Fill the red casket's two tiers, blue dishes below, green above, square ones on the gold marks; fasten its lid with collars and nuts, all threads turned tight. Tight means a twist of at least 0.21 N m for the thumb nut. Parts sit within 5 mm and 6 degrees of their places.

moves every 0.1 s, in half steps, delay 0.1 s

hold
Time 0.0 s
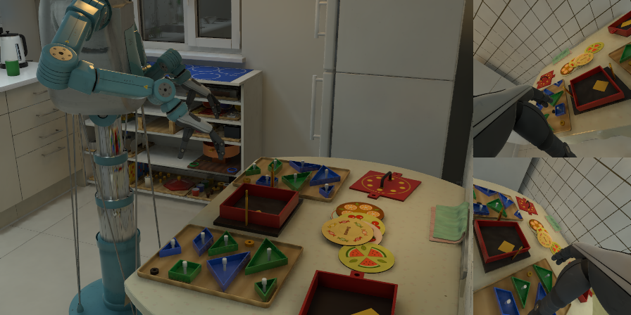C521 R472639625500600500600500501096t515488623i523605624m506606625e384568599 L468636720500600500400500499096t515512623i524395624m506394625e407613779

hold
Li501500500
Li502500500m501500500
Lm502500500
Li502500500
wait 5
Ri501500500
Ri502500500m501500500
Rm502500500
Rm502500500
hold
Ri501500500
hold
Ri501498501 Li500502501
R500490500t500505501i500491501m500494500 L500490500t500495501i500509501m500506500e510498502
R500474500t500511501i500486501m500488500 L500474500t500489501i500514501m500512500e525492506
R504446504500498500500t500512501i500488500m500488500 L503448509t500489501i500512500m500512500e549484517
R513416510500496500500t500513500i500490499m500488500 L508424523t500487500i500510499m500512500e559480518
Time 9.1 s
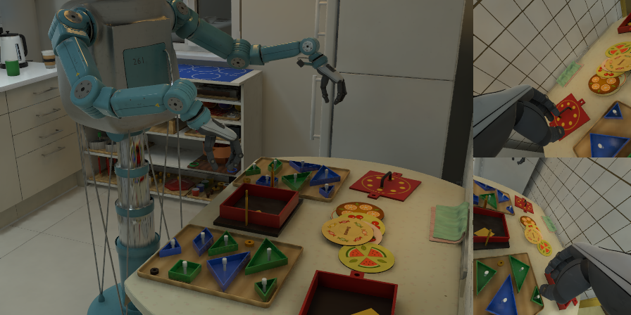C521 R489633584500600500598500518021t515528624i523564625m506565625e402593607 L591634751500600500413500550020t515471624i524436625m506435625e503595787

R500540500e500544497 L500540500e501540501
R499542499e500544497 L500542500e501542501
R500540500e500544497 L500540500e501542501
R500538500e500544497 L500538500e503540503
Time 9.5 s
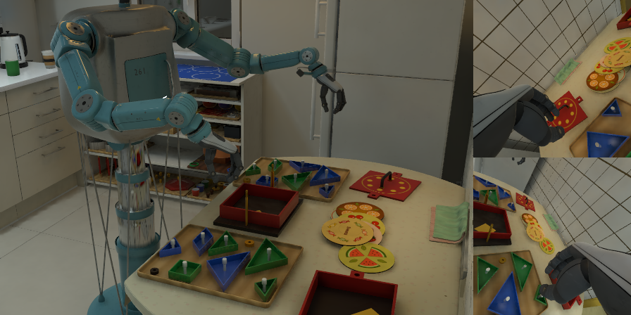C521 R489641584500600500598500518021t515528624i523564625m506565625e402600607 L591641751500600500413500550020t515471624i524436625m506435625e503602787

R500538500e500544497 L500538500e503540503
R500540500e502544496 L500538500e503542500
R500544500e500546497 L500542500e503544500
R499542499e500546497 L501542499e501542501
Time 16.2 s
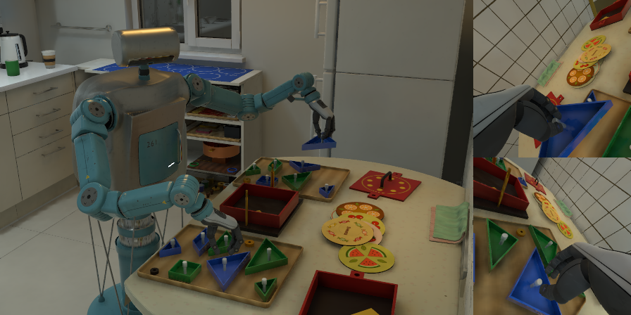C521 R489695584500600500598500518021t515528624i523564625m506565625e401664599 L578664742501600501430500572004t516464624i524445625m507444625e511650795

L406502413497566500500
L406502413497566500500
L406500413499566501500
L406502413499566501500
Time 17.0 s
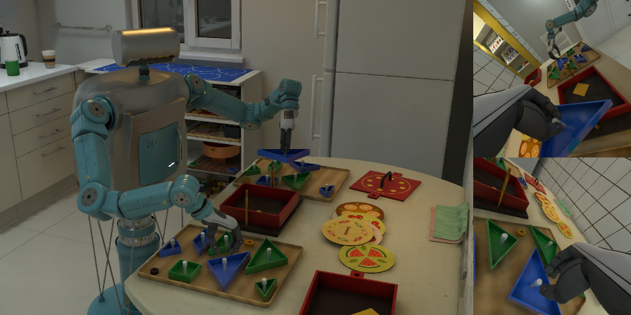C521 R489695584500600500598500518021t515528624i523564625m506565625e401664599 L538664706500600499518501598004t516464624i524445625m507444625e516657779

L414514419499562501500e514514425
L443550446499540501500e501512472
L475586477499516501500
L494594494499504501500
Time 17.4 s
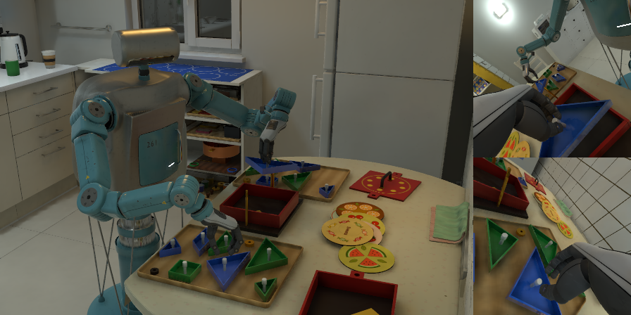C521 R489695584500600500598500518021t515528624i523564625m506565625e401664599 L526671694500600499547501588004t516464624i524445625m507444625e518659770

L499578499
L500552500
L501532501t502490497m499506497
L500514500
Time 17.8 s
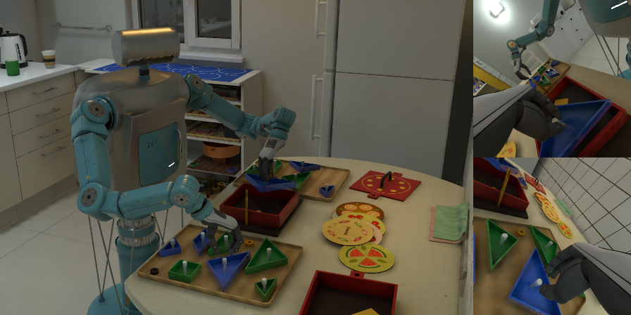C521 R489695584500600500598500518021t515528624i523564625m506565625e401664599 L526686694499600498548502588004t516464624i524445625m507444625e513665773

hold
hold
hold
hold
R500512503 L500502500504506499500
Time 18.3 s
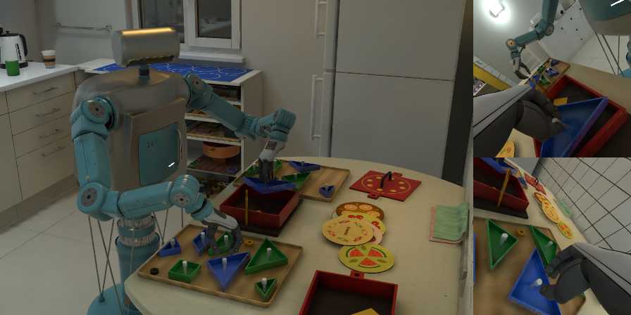C521 R489695584500600500598500518021t515528624i523564625m506565625e401664599 L526687694499600498547502588004t517464624i524445625m506445625e512665773

R500524506 L499504499506512497500
R500532506501498499500 L497512494506514497500
R501532504 L497522497506512497500
R501524501 L499528501
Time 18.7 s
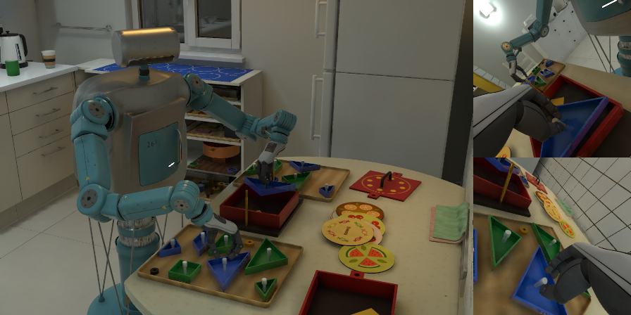C521 R489700585501600500598499519021t515528624i523564625m506565625e400666600 L525690693501600502555498583004t517464624i524445625m506445625e513665771

R500516500 L501526504501502499500
L501520504
L503512503
L501506501
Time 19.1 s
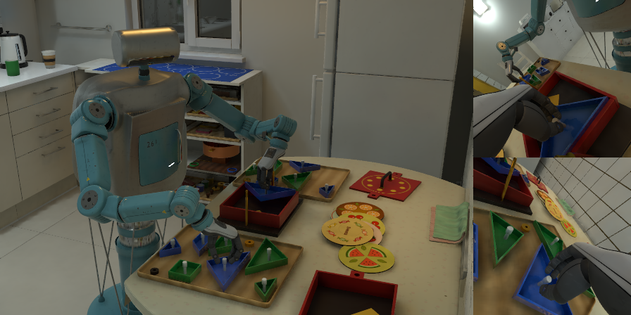C521 R489702585500600500598499519021t515528624i523564625m506565625e400667601 L526694694502600503556497583004t517464624i524445625m506445625e512666771

hold
hold
Lt500490497m500504498
hold
hold
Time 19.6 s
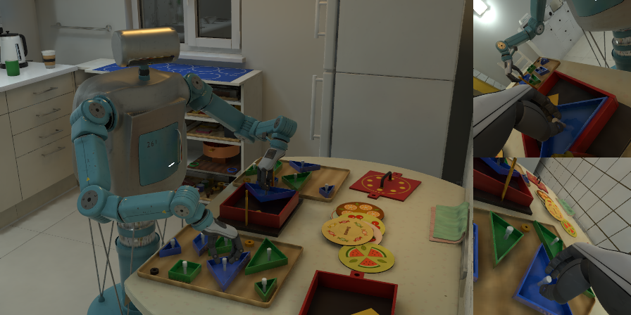C521 R489702585501600500598499519021t515528624i523564625m506565625e400667601 L526694694502600503556497583004t516464624i525445625m506445625e512666771

Rt500505500i500497500m500496500 L499502499503500500500
L499508499504500499500
Ri500497500m500496500 L499514499
Rt500504500i500497500m500496500 L500520500501500499500
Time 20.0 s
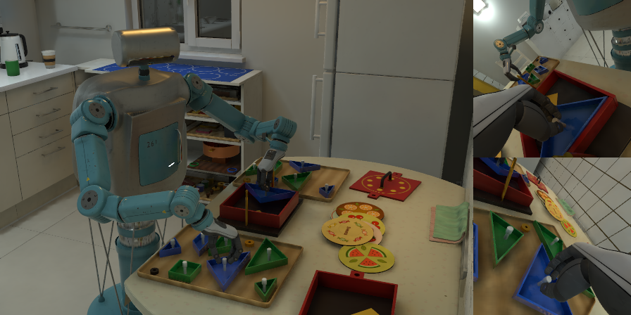C521 R489702585501600500598499519015t515532624i523562625m506562625e400667601 L526695694502600505556495583004t516464624i525445625m506445625e512666771

Rt500504500i500497500m500496500 L500524500
Ri500496500m500496500 L500524500
Rt500504500i500496500m500496500 L499520501
Rt500499500i500496500m500496500 L499514501
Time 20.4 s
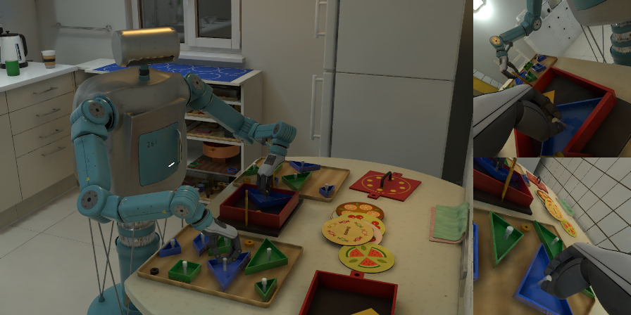C521 R489702585501600500598499519008t515535624i524559625m506558625e400667601 L526700694502600505556494583004t516464624i525445625m506445625e511667771

Rt500501500i500501500m501500500 L500506500
Rt500505498i500499499m500499499
Rt501510497i499498499m500498498
Rt501512497i499496499m500496498
Rt501510497
Ri499495498m500495498
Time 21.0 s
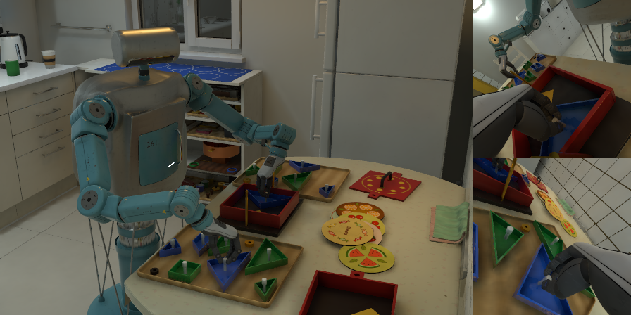C521 R489702585501600500598499519005t516538624i524558625m507557625e400667601 L526701694503600505556494583004t516464624i525445625m506445625e510668771

hold
R500492500 Lt499495498i499503499m500502499
R500476500 Lt499500500i500501500m500501500
R500446500 Lt500501500i500499500m500499500
R500412500 Lt500501500i500498500m500498500
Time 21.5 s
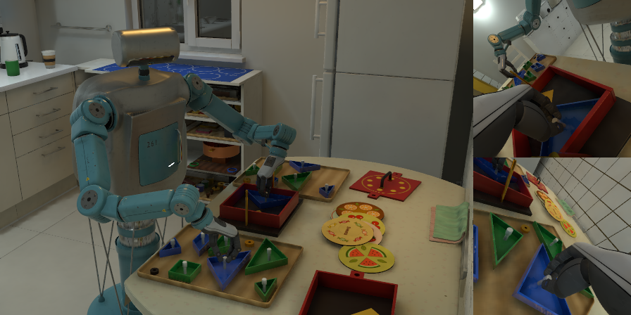C521 R489699585501600500598499519005t516538624i523558625m507557625e400666600 L526701694502600505556494583005t516465624i525445625m506445625e510668771

R506388506 Lt500502500i500497500m500497500
R510382516 Lt500503500i500497500m500496500
R519392540 L500492500t500506500i500492500m500491500
R534414570 L500474500t499504500i499493500m500493500
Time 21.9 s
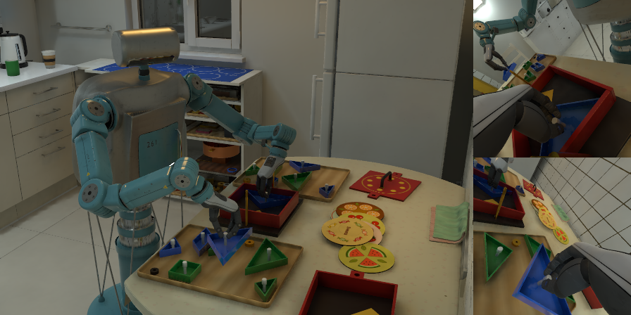C521 R491676587501600500598499519005t516538624i523558625m507557625e406658596 L526701694502600505556494583011t516468624i525441625m506441625e511668771

R546440594 L500446500
R551460606 L500414500
R554476609 L501392507500496500500
R554486612501500499500 L502386523499490501500
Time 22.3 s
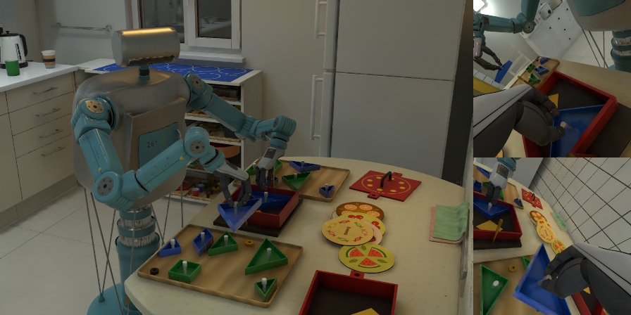C521 R500665607500600500598500519005t516538624i523558625m507557625e419655600 L526688694503600505555494583021t515471624i524435625m506435625e515663770

R554492614 L506408552499478501500
R554498614500500497500 L509448591497462503500
R553500607e556490544 L509480611497452503500
R547500599e549482534 L509496611496452501500
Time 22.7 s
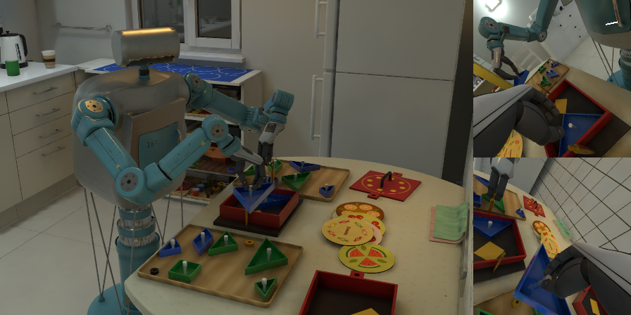C521 R510664628501600500598499519005t516538624i523558625m507557625e429655608 L527672705501600504542496591021t515471624i524435625m506435625e515657780

R543498589e546482536 L508500598497456500500e434472616
R542504584e544490546 L508506592497460500500e423514576
R542504587e544492552 L508512592497460500500e414546546
R543510591500500497500e541490555 L508534586499464501500
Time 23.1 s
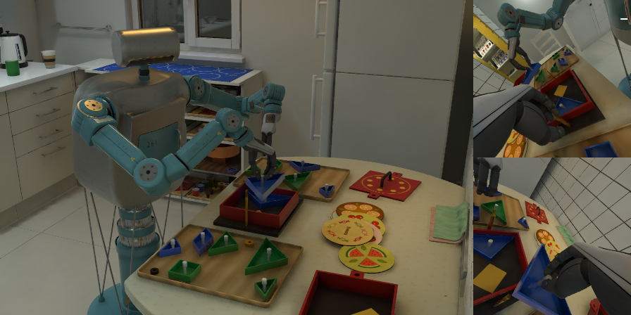C521 R521664650501600500598499519005t516538624i523558625m507557625e441652619 L529672728501600500506500600021t515471624i524435625m506435625e496658806

R547516599e543474548 L506568561500474500500
R547532599e539460535 L504590533500486500500
R539556579e528466523 L503588511
R527572552e512480513 L500570503
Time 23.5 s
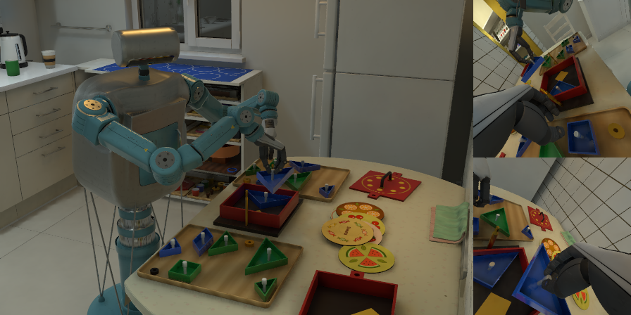C521 R530668668502600500598498519005t516538624i523558625m507557625e448647626 L530684739500600499490501600021t515471624i524435625m506435625e484666808

R512576524e500492497 L497546500503500500500
R503564506e495498489 L499526499
R499546499e493500487 L500512500
R499526499501500499500e497500491 L500504500
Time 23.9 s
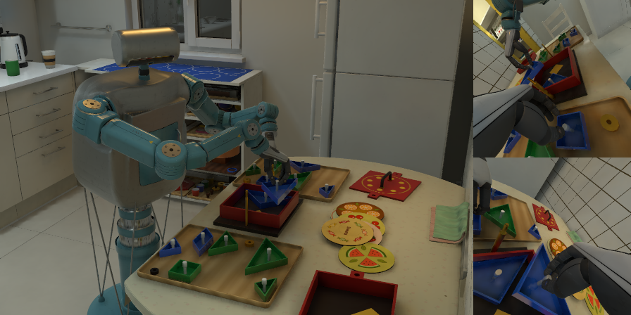C521 R533684675502600500598498519005t516538624i523558625m507557625e449644627 L530695739500600500490500599021t515471624i524435625m506435625e479669807

R499512499e497500494
hold
hold
hold
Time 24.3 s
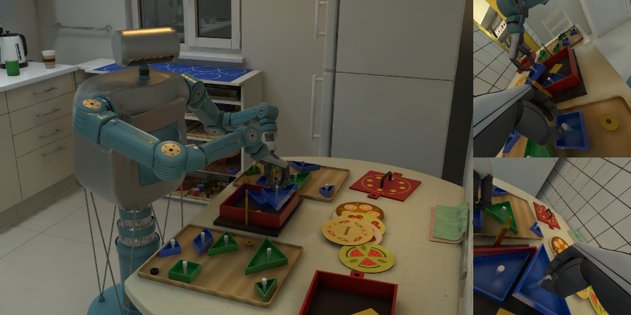C521 R533686675503600501598497519005t516538624i523558625m507557625e449644626 L529695739500600500490500599021t515471624i524435625m506435625e479669807

hold
R497502500499496499500 L500512500
R493508501496492498500e499492493 L500524500499500499500
R494518503e500486492 L500530500
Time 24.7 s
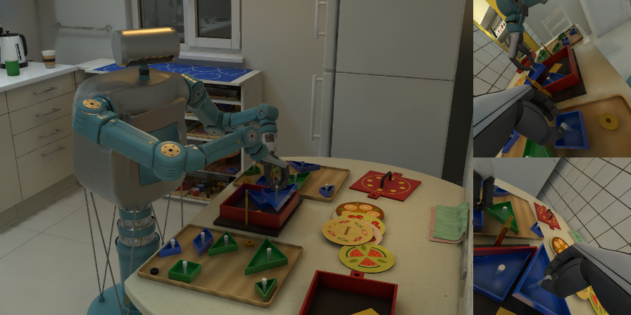C521 R532687675503600499598497522005t516538624i523558625m507557625e449644626 L530697739500600500490500600021t515471624i524435625m506435625e478670807

R497524500e502486493 L499530501
R501526499500498500500e502492496 L500524500
R503522497e503494500 L500514500
R504514499 L500506500
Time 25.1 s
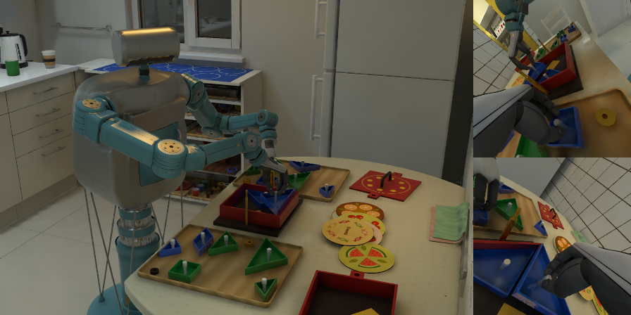C521 R532692675504600499597497523005t516538624i523558625m507557625e449641625 L530702739501600500490501599021t515471624i524435625m506435625e476671806

R503510500
hold
hold
hold
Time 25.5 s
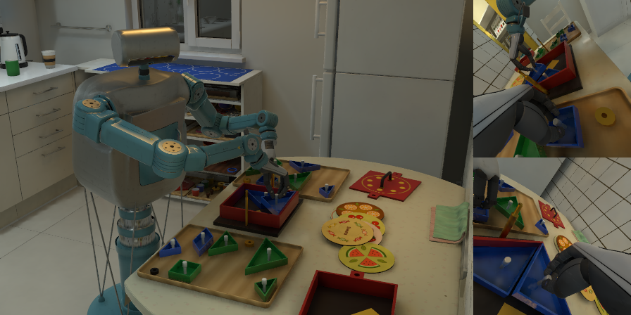C521 R533694675504600499597497523005t516538624i523558625m507557625e449642625 L529703739501600500490501599021t515471624i524435625m506435625e476671806

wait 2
R500502497 Lt500494500i500505500m500504501
R500506497500502500500
R499514499 Li500505500m500504500
R500520500 Lt500495500i500505500m500506500
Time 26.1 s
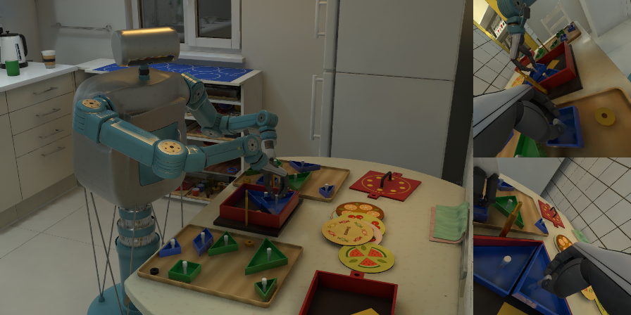C521 R533695674503600499597497522005t516538624i523558625m507557625e449643625 L529703739501600500490501599012t515466625i524440625m506439626e476671806

R500524500 Lt500495500i500505500m500506500
R500524500 Lt500495500i500505500m500505500
R500518500 Lt500499499i500501499m500501499
R500512500 Lt500495498i499503499m500502498
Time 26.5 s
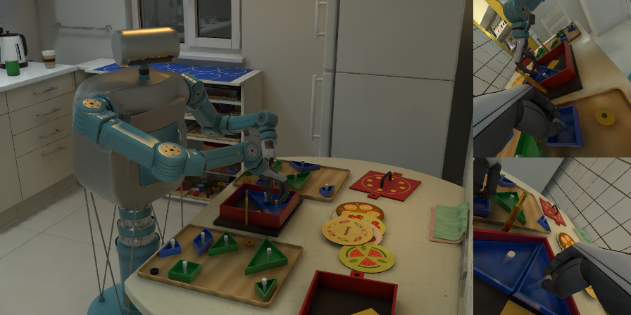C521 R533700674503600499597497522005t516538624i523558625m507557625e449645626 L529702739501600500490501599006t515464625i524443626m506443626e476671806

Lt501491496i499504498m500504497
Lt501488496i499505498m500505498
hold
Lt501490497i499505498
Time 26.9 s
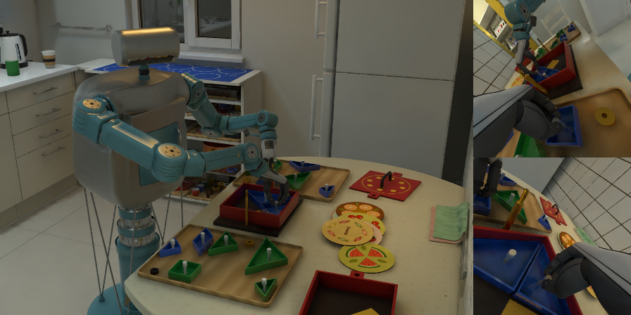C521 R533700674504600499597497522005t516537624i523558625m507557625e448646627 L529703739501600500490500599004t515463624i524443625m507443625e476671806

hold
Rt501508497i500496499m499494497
hold
R500502500t500504499i500498500m500497499 L500492500
Rt499500500i499500500m501501501 L500478500
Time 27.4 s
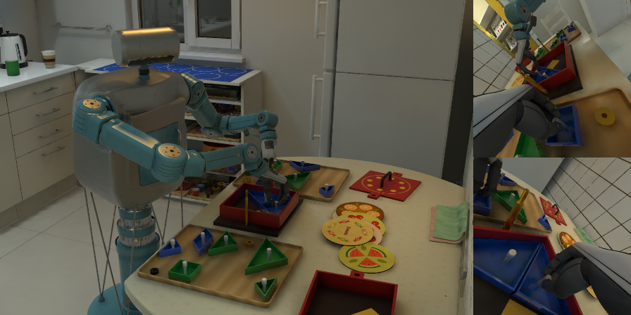C521 R533701674504600499597497522004t516537624i524558625m506555624e448646626 L529702739501600500490501599004t515462624i524443625m507443625e476671806

Rt500499500i499501500m501503501 L500456500
Rt500498500i499502499m500503500 L500434500
Rt500498500i500502500m500504500 L499414496
Rt500497500i500503500m500503500 L499404490500502500500
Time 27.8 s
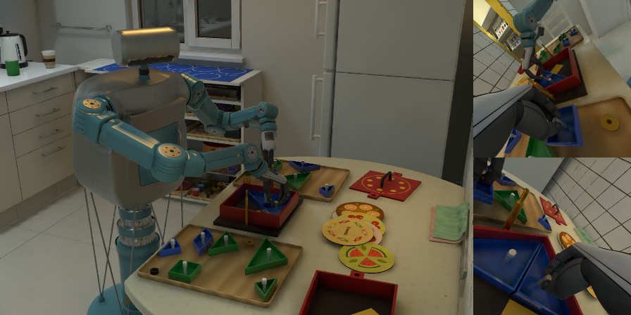C521 R533701674504600499597497522009t516535624i523560625m507559625e448646627 L529689739501600500490500599004t515462624i524443625m507443625e481667808

R500490500t500494500i500506500m500507500 L496404476500508500500
R500474500i500504500m500505500 L491410459500514500500
R500446500i500502500 L486424436499520501500e582448482
R500414500e509450483 L483442416499526501500e587448467
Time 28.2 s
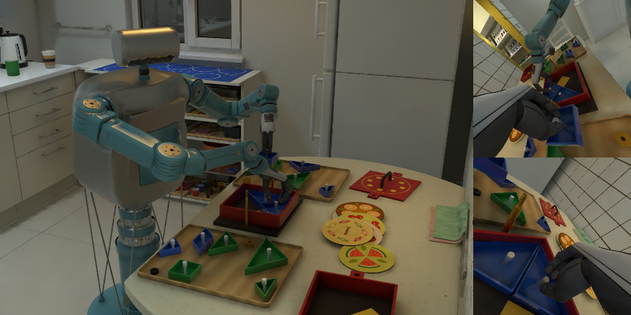C521 R533695674504600499597497522020t516530624i524565625m507564625e449643625 L528671731501600500499500600004t515462624i524443625m507443625e496657806

R488398487500496500500e502434465 L482460403499530501500e586462445
R463400467500492500500e482438440 L478472396499532501500e578488417
R438422446501488501500 L477484389496534501500e567516391
R418446432500484503500 L477494383496536501500e555526375
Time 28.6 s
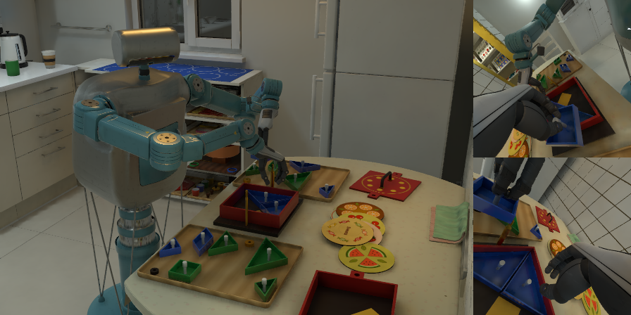C521 R526675668504600499596496527020t516529624i524564625m507565625e445632614 L523664710500600499522501598004t515462624i524443625m507443625e513653790

R407470423501482504500 L476502385497538500500
R404482420501482504500 L476504385497536500500
R403492419500482503500 L476512388497536500500
R403498419500482503500 L477524389497534500500
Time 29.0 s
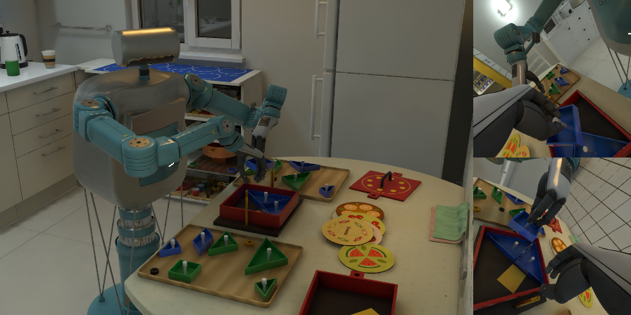C521 R506671652503600499592497539020t516529624i524564625m507565625e427630596 L518665685499600498547502588004t515462624i524443625m507443625e520657763

R403504419501482504500e390496440 L480542403497530500500
R403510419501480504500 L485562426499522499500
R403518419500480503500 L491572456499514499500
R404528420500482503500 L496572482
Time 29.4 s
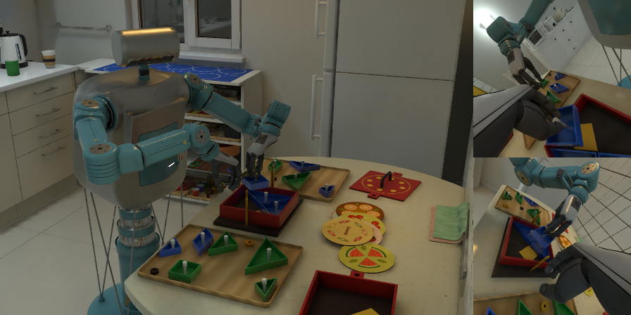C521 R486672635502600500586498551020t516529624i524564625m507565625e403630585 L515677669499600498562502579004t515462624i524443625m507443625e518660749

R418546432500484503500 L500558497
R440570449500488503500 L500540503
R464584468500494503500 L501522501
R483580485500498503500
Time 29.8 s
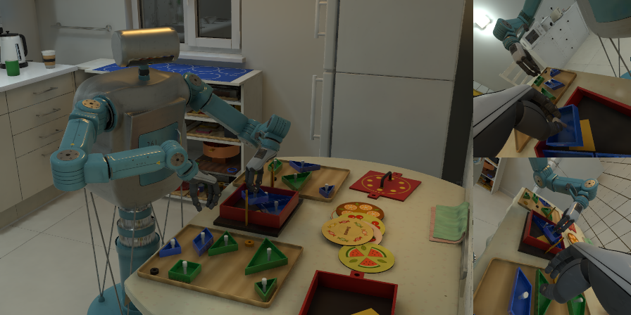C521 R473685624501600500581499558020t516529624i524564625m507565625e387635583 L515686669499600498562503578004t515462624i524443625m507443625e515664750

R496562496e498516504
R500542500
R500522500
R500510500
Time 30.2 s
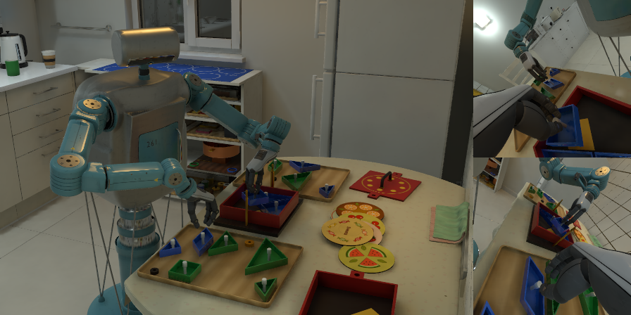C521 R472694623500600500581500559020t516529624i524564625m507565625e387637584 L515686669499600497562503578004t515462624i524443625m507443625e515664750

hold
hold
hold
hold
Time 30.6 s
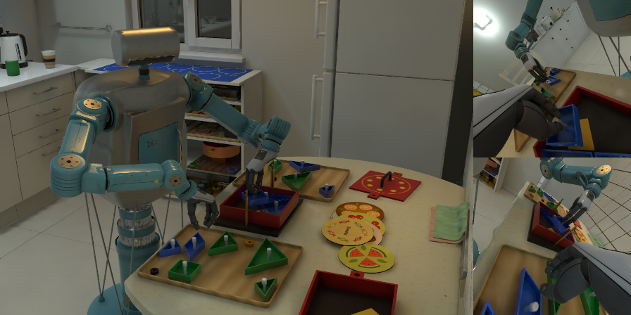C521 R472695623500600500581500559020t516529624i524564625m507565625e387637584 L515686669499600497562503578004t515462624i524443625m507443625e515664751

R486498494500502500500
R466498485500504500500
R440498472500506500500
R422500464500508500500
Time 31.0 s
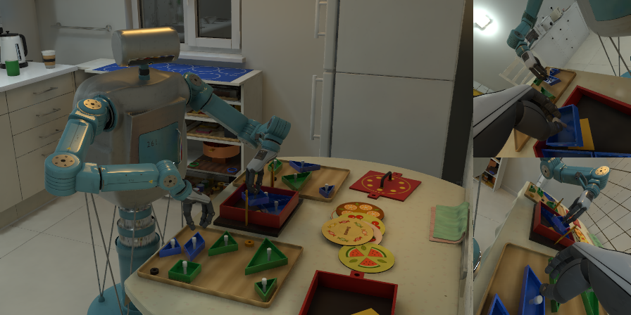C521 R467695621500600500582500557020t516529624i524564625m507565625e383637584 L515686669499600497562503578004t515462624i524443625m507443625e515664751

R422500464500508500500
R436500470501508501500
R455500479
R472500488500502500500
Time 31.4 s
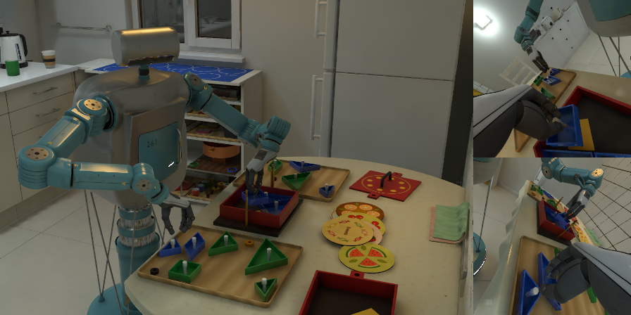C521 R452694614500600500585500552020t516529624i524564625m507565625e364631586 L515686669499600497562503578004t515462624i524443625m507443625e515664751

R486502494
hold
hold
hold
hold
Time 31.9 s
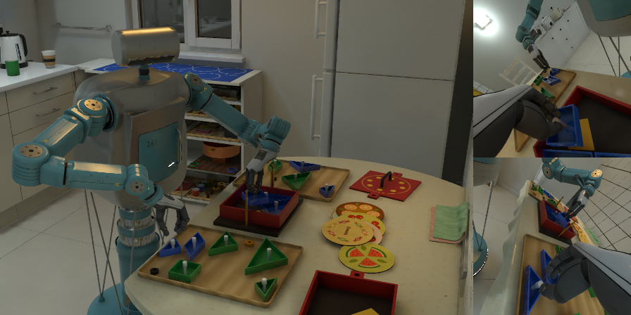C521 R450695613500600500586500552020t516529624i524564625m507565625e362630586 L515686669499600497562503578004t515462624i524443625m507443625e515664751

R501512499 L500506503500502500500
R501524499500502503500 L501512507497502500500
R500532500 L503522506
R500532500 L501526501
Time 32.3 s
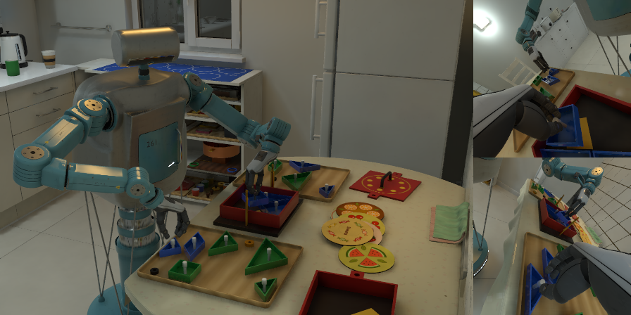C521 R450699613499600500586501551020t516529624i524564625m507565625e363632586 L515689670499600496563504578004t515462624i524443625m507443625e515665752

R500526500 L499526499
R501516499 L497522497
R500508500 L499516496
L499510496
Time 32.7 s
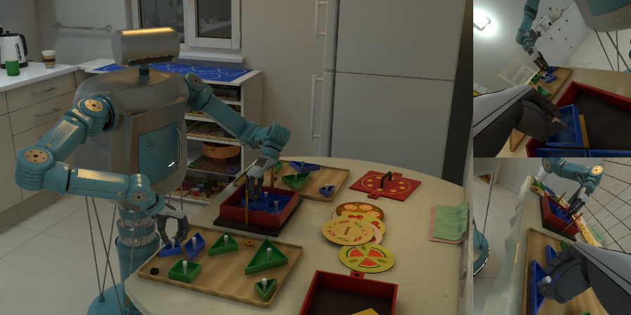C521 R450703613499600500586501551020t516529624i524564625m507565625e364633586 L515693669499600496563504578004t515462624i524443625m507443625e513667752

hold
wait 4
Rt499504500i500496500m500495500 L501502501
L501506501500500497500
Ri500496500 L501514501
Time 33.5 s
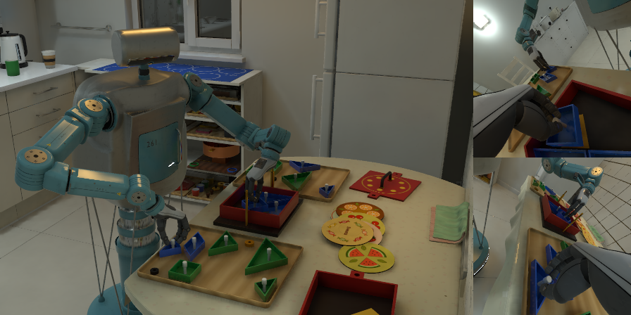C521 R450703613499600500586501551019t516530624i524564625m507564625e364633586 L515694669499600496563504578004t515462624i524443625m507443625e513667752

Rt500504500i500495500m500495500 L500520500
Rm500495500 L500524500
Rt500504500i500495500m500495500 L499524501
Rt500499500i500495500m500495500 L499520501t502491497i498506498m499505497
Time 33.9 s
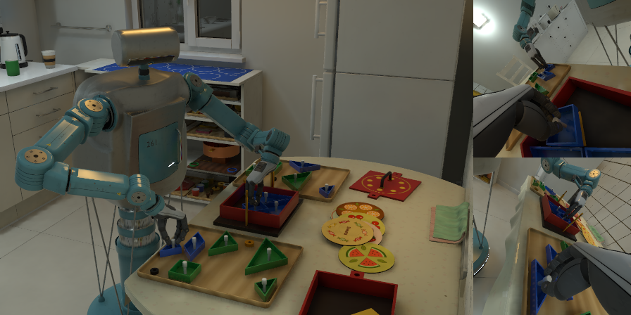C521 R450703613499600500586501551009t515534624i524558625m507558625e364633586 L515698669500600496563503578004t515462624i524443625m507443625e512668753

Rt500502499i500499499m500499499 L500512500
Rt501507498i499498499m499498499 L501506499
Rt501512496i499498498m499498497
Rt501511497i499497499m499497498 Lt501492498i499505498m500503499
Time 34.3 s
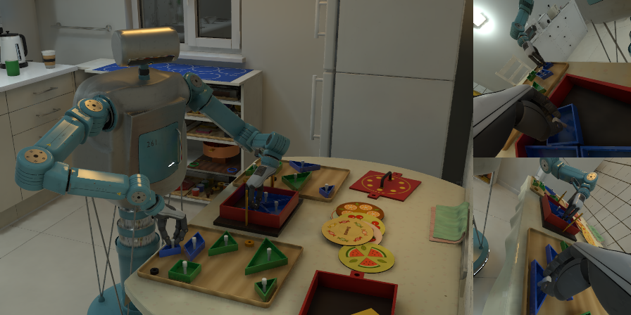C521 R450703613499600500586501551007t515534624i524556625m507556625e364633586 L515701669500600496563503578004t516462624i524443625m506444624e511669753

Ri499495498m500496498 Lt501494498
Li499504499m500502500
Ri499494498 Lt501493498i499505499m500503499
Lt501494498m500502499
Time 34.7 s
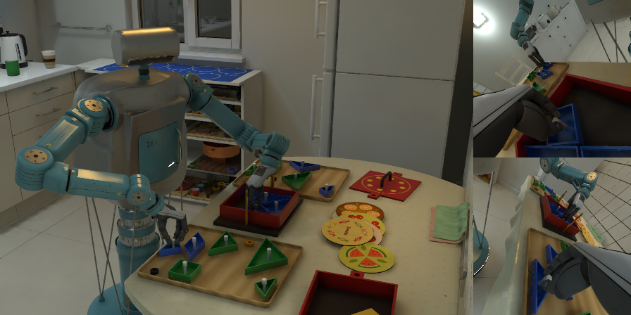C521 R450703613499600500586501551004t515537624i524557625m506555625e364633586 L515701669500600496563503578005t516463624i524443625m506444625e511669753

R500492500 Lt500497499i500502499m500501499
R500478500 L500502500t500499500i500500499m500500499
R503452503 Lt500501500i500499500m500499500
R510424510 Lt500502500i500498500m500498500
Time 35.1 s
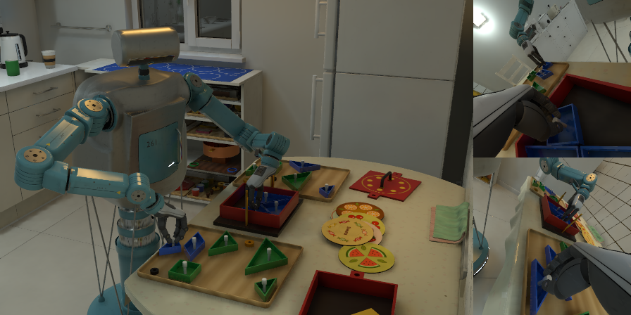C521 R450700613499600500586501551004t515537624i524557625m506555625e363632586 L515701669500600496563503578006t516464624i524442625m506444624e511669753

R528420529 Lt500502500i500497500m500497500
R551438556501500499500e558498486 Lt500503500i500497500m500497500
R570460577 L500492500t500506500i500495500m500493501
R577476587 L500474500
